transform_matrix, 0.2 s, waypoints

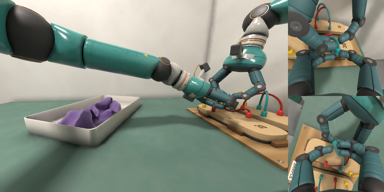R 502 -236 95, -11 31 -95, 81 58 9, 13, tips 0 -16 130, 12 15 131, -12 15 131. L 496 -235 72, -5 -89 -46, -99 -3 17, 7, tips 0 14 129, 12 -10 131, -12 -9 130. Base. Camera 195 5 161, 98 5 -20, 6 -100 0
right matrix: -0.571 0.813 -0.114 0.502 0.759 0.575 0.306 -0.236 0.314 0.088 -0.945 0.095; gripper: 0.013; thumb: 0.000 -0.016 0.130; index: 0.012 0.015 0.131; middle: -0.012 0.015 0.131
left matrix: 0.163 -0.986 -0.045 0.496 -0.458 -0.035 -0.888 -0.235 0.874 0.165 -0.458 0.072; gripper: 0.007; thumb: 0.000 0.014 0.129; index: 0.012 -0.010 0.131; middle: -0.012 -0.009 0.130
base: 0.000 0.000 0.000

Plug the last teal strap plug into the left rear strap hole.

right matrix: -0.570 0.814 -0.114 0.502 0.759 0.575 0.306 -0.235 0.314 0.087 -0.945 0.093; gripper: 0.007; thumb: 0.000 -0.013 0.130; index: 0.012 0.010 0.131; middle: -0.012 0.010 0.131
left matrix: 0.163 -0.986 -0.045 0.496 -0.458 -0.035 -0.888 -0.235 0.874 0.165 -0.457 0.072; gripper: 0.000; thumb: 0.000 0.012 0.128; index: 0.012 -0.007 0.129; middle: -0.012 -0.007 0.129
